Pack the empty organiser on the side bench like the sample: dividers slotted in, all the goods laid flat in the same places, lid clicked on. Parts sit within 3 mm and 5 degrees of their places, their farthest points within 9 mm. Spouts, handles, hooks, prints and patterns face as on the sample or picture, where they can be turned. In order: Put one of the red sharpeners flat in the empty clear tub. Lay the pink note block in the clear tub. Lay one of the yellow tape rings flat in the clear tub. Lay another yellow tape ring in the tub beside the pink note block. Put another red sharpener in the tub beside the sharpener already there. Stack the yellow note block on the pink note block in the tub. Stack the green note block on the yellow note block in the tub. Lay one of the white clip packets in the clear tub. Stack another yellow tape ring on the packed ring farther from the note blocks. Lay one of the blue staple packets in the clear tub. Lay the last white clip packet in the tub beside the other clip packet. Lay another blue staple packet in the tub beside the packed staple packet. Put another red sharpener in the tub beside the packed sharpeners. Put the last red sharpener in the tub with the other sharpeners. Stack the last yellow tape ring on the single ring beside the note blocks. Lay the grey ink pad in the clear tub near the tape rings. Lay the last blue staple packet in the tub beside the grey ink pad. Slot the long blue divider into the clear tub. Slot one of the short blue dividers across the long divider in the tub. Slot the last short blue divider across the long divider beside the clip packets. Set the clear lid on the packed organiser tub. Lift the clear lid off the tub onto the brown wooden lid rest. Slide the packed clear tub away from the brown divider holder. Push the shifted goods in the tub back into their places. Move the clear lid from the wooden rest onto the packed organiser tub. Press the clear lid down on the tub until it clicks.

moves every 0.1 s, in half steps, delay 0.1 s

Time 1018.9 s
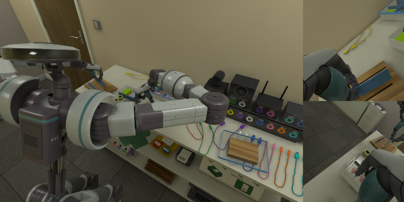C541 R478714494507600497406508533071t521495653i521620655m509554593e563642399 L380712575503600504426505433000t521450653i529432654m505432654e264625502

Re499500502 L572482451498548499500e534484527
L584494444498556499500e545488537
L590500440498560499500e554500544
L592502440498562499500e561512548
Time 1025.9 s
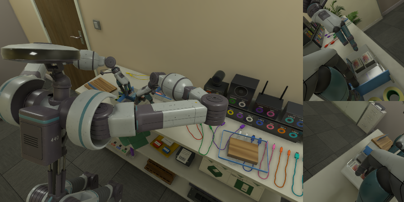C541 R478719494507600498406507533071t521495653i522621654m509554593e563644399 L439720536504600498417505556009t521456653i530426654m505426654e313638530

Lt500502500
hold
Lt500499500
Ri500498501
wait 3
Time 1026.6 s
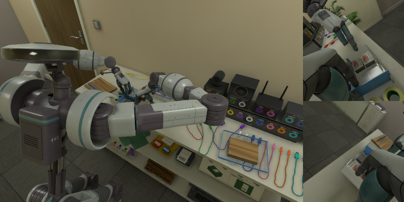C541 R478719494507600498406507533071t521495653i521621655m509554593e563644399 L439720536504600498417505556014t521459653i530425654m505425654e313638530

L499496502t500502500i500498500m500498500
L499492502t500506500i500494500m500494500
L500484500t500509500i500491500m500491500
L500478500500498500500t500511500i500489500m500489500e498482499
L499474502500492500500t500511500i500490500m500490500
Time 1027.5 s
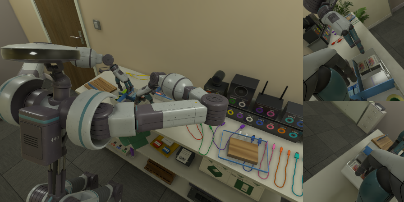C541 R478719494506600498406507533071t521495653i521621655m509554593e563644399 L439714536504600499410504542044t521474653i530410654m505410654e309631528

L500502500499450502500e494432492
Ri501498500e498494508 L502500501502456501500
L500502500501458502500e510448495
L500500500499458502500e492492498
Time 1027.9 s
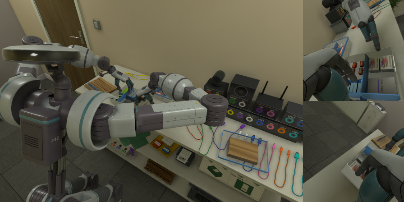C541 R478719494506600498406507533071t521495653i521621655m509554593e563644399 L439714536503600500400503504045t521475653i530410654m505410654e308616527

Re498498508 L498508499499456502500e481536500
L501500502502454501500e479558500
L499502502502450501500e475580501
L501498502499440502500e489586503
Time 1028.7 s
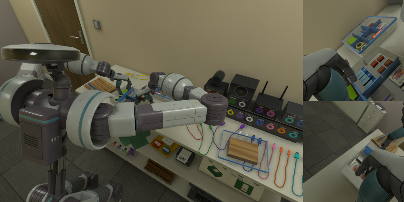C541 R478719494507600498406507533071t521495653i521620654m509554593e563643399 L438714536500600500428500430045t521475653i530410654m505410654e307634528

L500510500501458502500
Ri501499500 L500516500501478502500
L500518500e513504504
L500520500
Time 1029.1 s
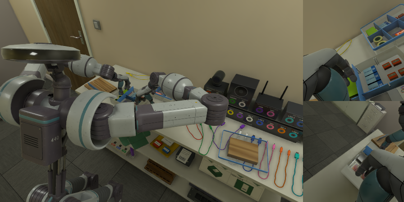C541 R479719494507600498406507533071t521495653i521620655m509554593e563643399 L439715536500600500455500411045t521475653i530410654m505410654e314638530

L500520500499500502500
L500522500
L500522500
L498522499t501500500
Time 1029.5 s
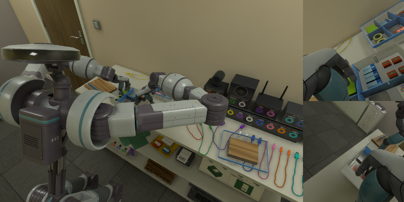C541 R478719494507600498406507533071t521495653i521621654m509554593e563644399 L439718536500600500455500410045t521475653i530410654m505410654e315639530

L498520499
Li499499500
L500512500i499499501
hold
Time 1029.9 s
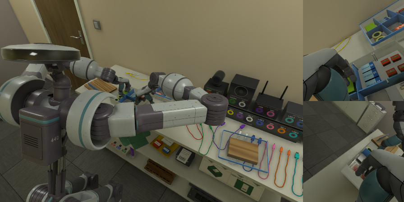C541 R478719494507600498406507533071t521495653i521621654m509554593e563644399 L439721536500600500455500411044t521475653i530410654m505410654e315640530

hold
L498512501
Lt501500501
Ri501499501 L498508501i501498501
R502502501 L493494502i501497500
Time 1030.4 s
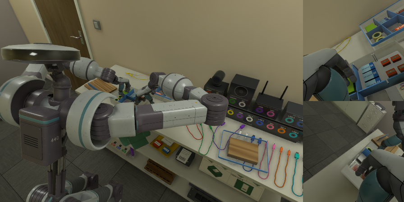C541 R478719494507600498406507533071t521495653i521621654m509554593e563644399 L439721536500600501455501411044t521475653i529410655m505410654e315641530

R502496501 L483478507500502500500t500498500i501502500m500502500e481480494
R500486500499500498500 L461466519502506499500t499494499i500507499m500505500e450470485
R499476498500500500500 L435466528502508499500t499491499i500511499m500508500e418474473
R497476497 L407482538500510500500t500489500i500512500m500510501e391486458
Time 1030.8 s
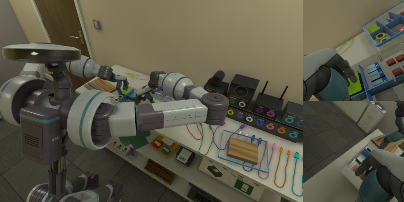C541 R479717494507600497406507533071t521495653i522620655m509554593e563643399 L433716539500600502453502412038t521471653i530414655m505413654e310637529

R498484499i499501499 L390494546500514500500t500489500i500509500m500511500e373488444
L382502551501514498500t501493498i500504499m501502499e372490433
R499500502 L384502552501514498500t500501500i500501500m500501500e380494427
L384502552501514498500t499500500i500501500m500502500e392498423
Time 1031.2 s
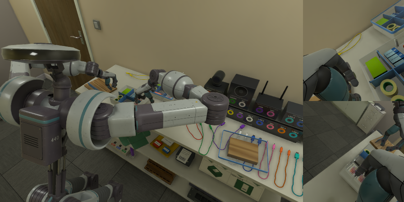C541 R478714494507600497406507533071t521495653i521620655m509554593e563642398 L409714549501600502445503417016t522460652i530424654m506422654e285634518

L385500553501514498500t500501500i499500500m500501500e404494424
L384502550501514498500t501489497i500507498m500504498e416494426
L387504549500512500500t500498500i500501500m500501500e426500429
L400498547502512499500t500498500i500501500m500501500e438500435
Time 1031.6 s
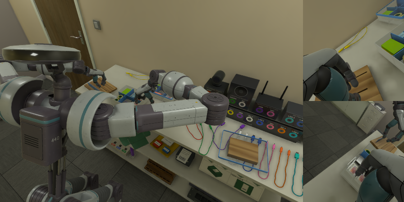C541 R478715494507600497406507533071t521495653i521621654m509554593e563642398 L384715560502600503436504423011t522457651i530427653m506424653e263633501

L417502537500510500500t500494499i500504499m500503500e455500450
R500502500 L442504524500506500500t500502501i500499501m500500501e474500469
L468502515500504500500t500497500i500502500m500501500
L487498509t499505502i500496502m500499501
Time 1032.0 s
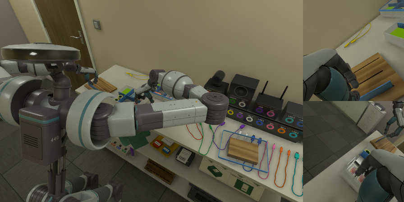C541 R478714494507600497406507533071t521495653i521621654m509554593e563642399 L368715567503600503431505427008t522455652i530428654m506426654e253633490

Li500498501
hold
Li500499500
L500504500t500501500
L499512498
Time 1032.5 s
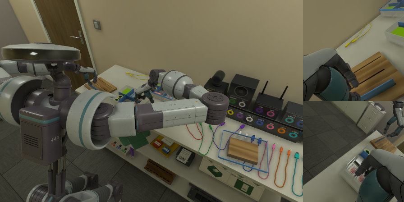C541 R478714494507600497406507533071t521495653i521621654m509554593e563642399 L367715567503600503431505428013t521459653i530425655m506425655e252633489

L499522498
L498530499
L500532500
L500530500
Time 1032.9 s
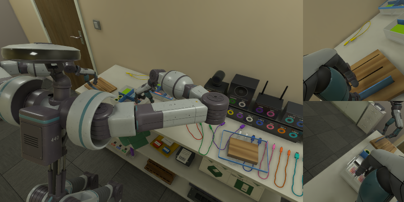C541 R478714494507600497406507533071t521495653i521621654m509554593e563642399 L367719567503600503431504428014t521459653i530425655m506425655e253634490

L500526500
L500516500
L500510500
hold
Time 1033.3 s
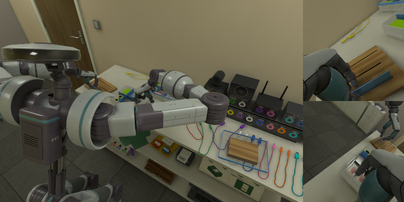C541 R478714494507600497406507533071t521495653i521621654m509554593e563642399 L367724567503600503431504428014t521459653i530425655m506425655e253636491

hold
Lt500497500i500503500m500503500
Lt500494500i500506500m500506500
Li500506500
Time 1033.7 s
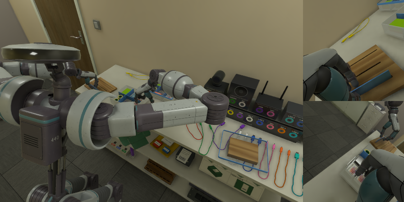C541 R478714494507600497406507533071t521495653i521621654m509554593e563642399 L367725567503600503431505428013t521459653i530425655m506425655e253636491

Lt500495500i500506500m500506500
Lt500495500i500506500m500506500
Lt500495500
Lt501495498i500504498m500502498
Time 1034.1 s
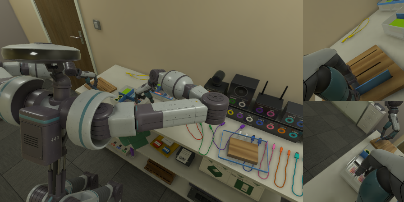C541 R478714494507600497406507533071t521495653i521621654m509554593e563642399 L367725567503600503431505428000t521453654i530432655m506432655e253636491

Lt502487495i499508496m501503497
Lt502480492i499512494m501506496
Lt502479492i499513495
Li500514495m500507497
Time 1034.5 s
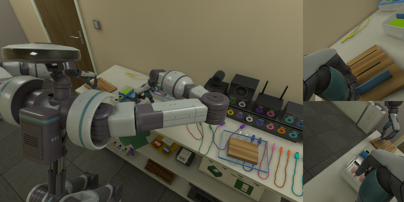C541 R478714494507600497406507533071t521495653i521621654m509554593e563642399 L367725567503600503431505428000t521451653i529434654m506433654e253636491

hold
hold
Li499513494
L500496500
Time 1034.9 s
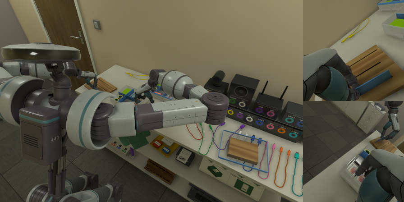C541 R478714494507600497406507533071t521495653i521621654m509554593e563642399 L367725567503600503431505428000t521451653i530434655m506434654e253636491

L500488500
L500474500
L501462498
L508450494499504502500
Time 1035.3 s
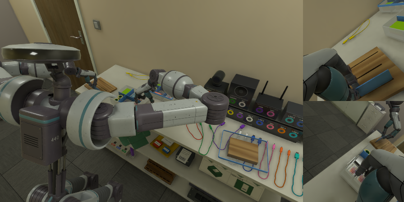C541 R478714494507600497406507533071t521495653i521621654m509554593e563642399 L367721567503600503431505428000t521451653i530434654m506433654e253636490

L522442490500510500500e501478502
L541450481500520500500
L561464473500528500500
L578484463499536502500
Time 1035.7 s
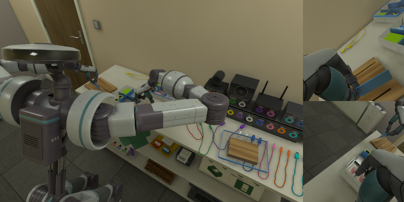C541 R478714494507600497406507533071t521495653i521621654m509554593e563642399 L373710564503600503424505435000t521451653i530434654m506433654e253632491

L591494457500542500500
L596500454498544499500e552492554
L596502452498546499500e563486559
L598500453498546499500
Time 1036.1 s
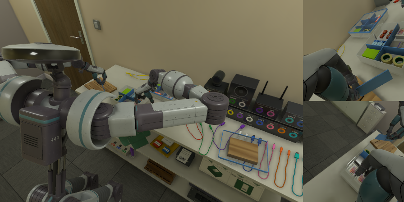C541 R478714494507600497406508533071t521495653i521621654m509554593e563642399 L393709555503600502408504462000t521451653i530434654m506433654e263630501

L598502453498546499500
L600498453501546498500
L596502452498546499500e582506554
L596500452498546499500e590506555
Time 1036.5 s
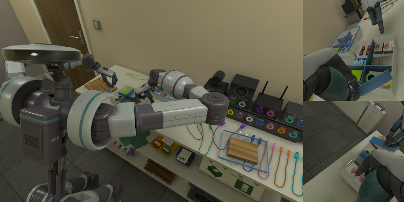C541 R478714494507600497406508533071t521495653i521621654m509554593e563642399 L414709544504600501400504496000t521451653i530434654m506433654e278630514

L598498455501546498500e595510552
R501506496500500500500 L597508450498546499500e596522548
R501494502 L600494455501546498500e606518543
L596502454500544500500e612524539
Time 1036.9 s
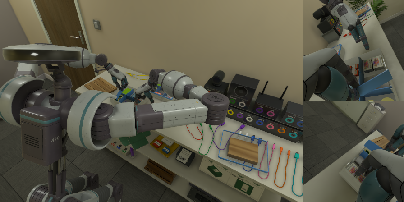C541 R479714494507600498406508533071t521495653i521621654m509554593e563642398 L436709534504600499405504530000t521451653i530434654m506433654e299632525

L593506455500540500500e605524532
L574516464498530499500e587522523
L554518475499518498500
L527510487501506498500
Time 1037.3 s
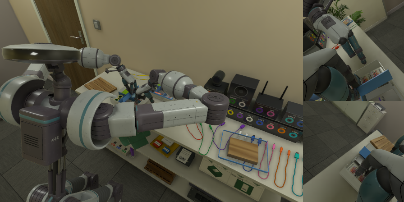C541 R479715494507600498406508533071t521495653i521621654m509554593e563642399 L454711526503600498416504554000t521451653i530434654m506433654e321637532

hold
hold
L500500500
L502500501
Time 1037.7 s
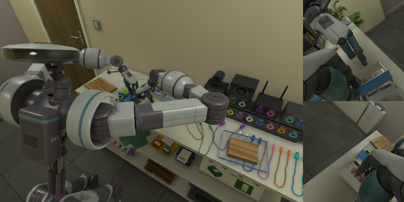C541 R478714494507600498406508533071t521495653i521621654m509554593e563642398 L456712524504600498416504555000t521451653i530434654m506433654e325638532

hold
hold
L500500500
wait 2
R500508500
R500516500498500499500 L502502501
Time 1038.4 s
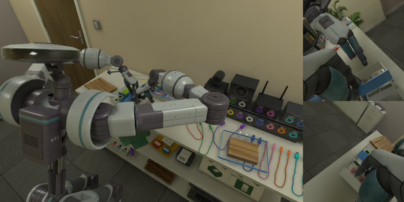C541 R478714494507600498406507533071t521495653i521621654m509554593e563642398 L456712524504600498416504555000t521451653i530434654m506433654e325638532

R500518500 L502504501
R502516501
R502514501501500498500 L500502500
R502514501
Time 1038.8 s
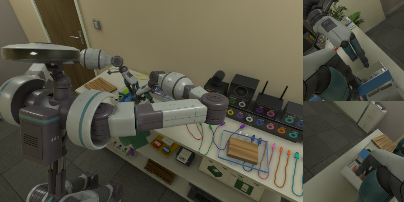C541 R479718494507600497406508533071t521495653i521621654m509554593e563643399 L456713525504600498416504555000t521451653i530434654m506433654e325639532

R501510498
R502508499
hold
hold
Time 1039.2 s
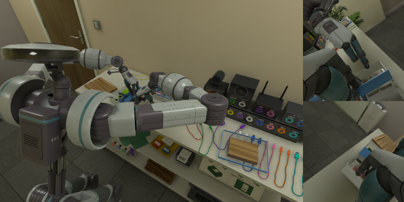C541 R479719494507600498406508533072t521495653i521621654m509554593e563644399 L456713524504600498416504555000t521451653i530434654m506433654e325639532

Ri501499501
hold
hold
R500508500
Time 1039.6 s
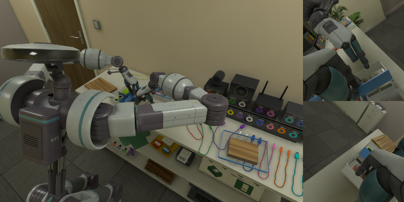C541 R479719494507600498406507533072t521495653i521621655m509554593e563644399 L456713524504600498416504555000t521451653i530434654m506433654e325639532

Ri501499500 L499504502
L499506502
Ri501499500 L500510500
L502512501
L502514501
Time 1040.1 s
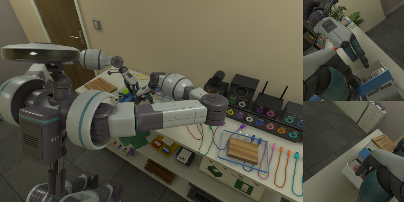C541 R479719494507600498406507533071t521495653i521621655m509554593e563644399 L456714525504600498416504555000t521451653i530434654m506433654e325639532

L500514500
L500514500
L500512500
L500510500
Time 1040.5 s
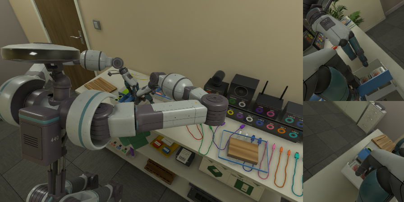C541 R479719494507600498406507533071t521495653i521621655m509554593e563644399 L456716524504600498416504555000t521451653i530434654m506433654e326641532

hold
hold
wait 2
L501506502
L501508502
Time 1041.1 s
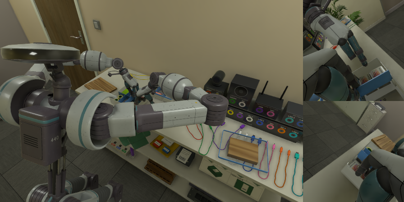C541 R479719494507600498406507533071t521495653i521621655m509554593e563644399 L456717524504600498416504555000t521451653i530434654m506434654e326641532

L499510502
L499512502
L501514502
L501514502e504500501
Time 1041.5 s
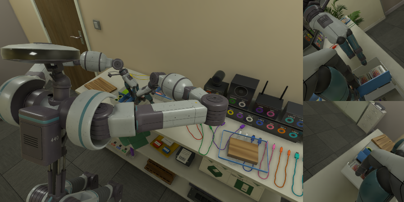C541 R479719494507600498406507533071t521495653i521621655m509554593e563644399 L456718524504600498416504555000t521451653i530434654m506434654e326642532

Ri501500501 L501514502
L501512502
L501510502
L501508502
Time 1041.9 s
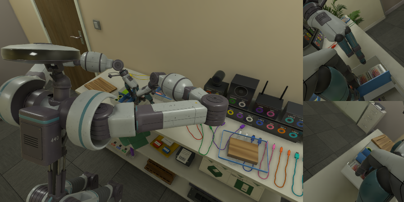C541 R479719494507600498406507533071t521495653i521621655m509554593e563644399 L456720524504600498416504555000t521451653i530434654m506434654e326642532

Ri501500500
Ri501500499
hold
hold
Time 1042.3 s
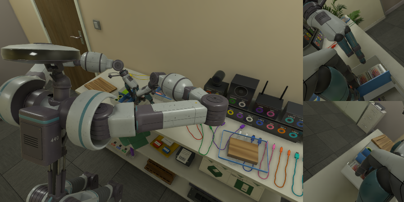C541 R479719494507600498406507533071t521495653i521620655m509554593e563644399 L456720524504600498416504555000t521451653i530434654m506434654e326643532

L501504502
L501502502t502484495i499509497m501505498
Lt500495498i500503499m500502499
Lt500501500i500499500m500499500
hold
Lm500499500
Lt500501500i500499500m500499500
